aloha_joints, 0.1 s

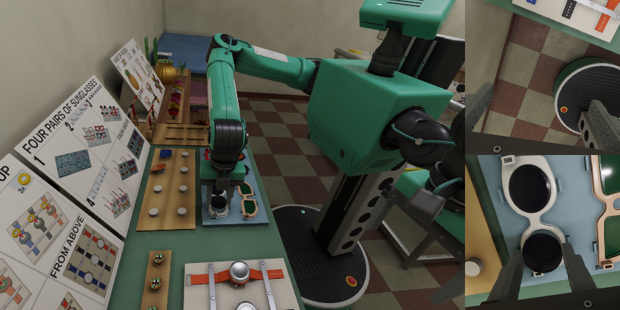R joints 102 2 -108 86 -76 74 2, 547 102 33, 0 -1 -100, -98 21 0, 44. L joints 19 115 -4 125 119 -90 30, 367 446 223, 0 0 -100, 0 -100 0, 110. Torso joints 476. Base. Camera 710 564 524, -31 -77 -57, -95 30 11
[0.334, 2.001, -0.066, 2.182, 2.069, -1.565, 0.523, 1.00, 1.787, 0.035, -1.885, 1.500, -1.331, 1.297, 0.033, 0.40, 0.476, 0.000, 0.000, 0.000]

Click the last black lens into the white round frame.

[0.334, 2.001, -0.066, 2.182, 2.069, -1.565, 0.523, 1.00, 1.780, 0.039, -1.888, 1.500, -1.335, 1.286, 0.047, 0.33, 0.476, 0.000, 0.000, 0.000]
